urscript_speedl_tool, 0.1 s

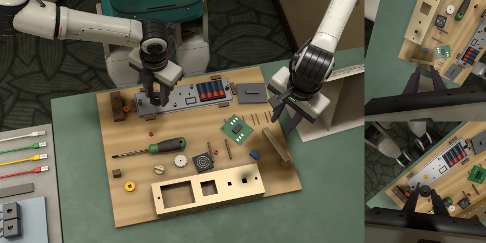R -42 1012 584, 0 100 -1, 83 -1 -56, 39. L 277 955 481, 0 100 0, -72 -1 70, 34. Base. Camera 1904, 2 89 45, 100 -3 0

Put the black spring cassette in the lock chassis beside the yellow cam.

speedl(in_tool([0.025, -0.074, -0.020, 0.00, 0.00, 0.00]), a=5) # right
rq_move(196) # right
speedl(in_tool([0.000, 0.000, 0.000, 0.00, 0.00, 0.00]), a=5) # left
rq_move(187) # left
set_base([0.000, 0.000, 0.00])
